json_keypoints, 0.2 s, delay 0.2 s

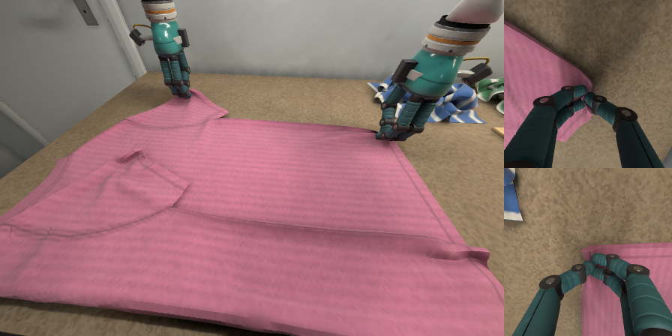R 512 -247 821, 2 -1 -100, -100 0 -2, 0, tips 0 1 143, 12 14 145, -12 11 146. L 630 238 834, 3 0 -100, 100 -1 3, 0, tips 0 3 146, 12 -10 147, -12 -10 147. Base. Head 6 49. Camera 186 8 1040, 66 7 -75, 10 -100 0
{"right": {"points": [510.2, -246.0, 940.8, 522.4, -247.4, 821.0, 502.4, -247.4, 820.7], "thumb": [0.0, 1.4, 142.5], "index": [11.5, 13.7, 144.8], "middle": [-11.5, 10.8, 145.6]}, "left": {"points": [626.3, 237.5, 953.7, 639.7, 237.7, 834.0, 619.7, 237.8, 833.4], "thumb": [0.0, 2.9, 145.5], "index": [11.5, -9.5, 146.7], "middle": [-11.5, -10.0, 146.7]}, "base": [0.0, 0.0, 0.000], "head": [0.100, 0.851]}

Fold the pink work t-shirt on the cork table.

{"right": {"points": [501.5, -246.3, 952.9, 519.5, -248.0, 833.8, 499.5, -248.0, 832.5], "thumb": [0.0, 11.5, 136.2], "index": [11.5, 6.1, 141.9], "middle": [-11.5, -0.7, 140.9]}, "left": {"points": [609.1, 237.0, 990.4, 628.2, 236.9, 871.6, 608.2, 237.0, 870.0], "thumb": [0.0, -14.5, 135.8], "index": [11.5, 4.9, 140.7], "middle": [-11.5, 4.6, 140.2]}, "base": [-0.2, -0.1, 0.000]}
